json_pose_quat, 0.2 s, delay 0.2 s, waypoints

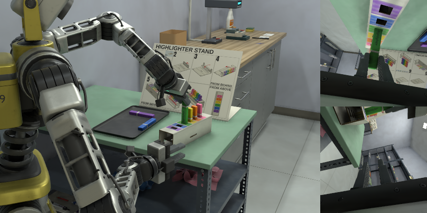R 423 -106 917, 92 39 0, 0 -1 100, 22. L 533 85 1005, 63 32 -71, -43 90 2, 21. Base. Camera -81 -1064 1434, 39 86 -33, 91 -41 1
{"right": {"position": [0.423, -0.106, 0.917], "rotation": [0.391, 0.393, 0.587, 0.591], "gripper": 0.022}, "left": {"position": [0.533, 0.085, 1.005], "rotation": [0.372, -0.203, 0.901, 0.093], "gripper": 0.021}, "base": [0.000, 0.000, 0.000]}

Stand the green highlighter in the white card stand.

{"right": {"position": [0.424, -0.106, 0.917], "rotation": [0.390, 0.391, 0.588, 0.591]}, "left": {"position": [0.533, 0.085, 0.970], "rotation": [0.369, -0.200, 0.902, 0.098], "gripper": 0.000}}
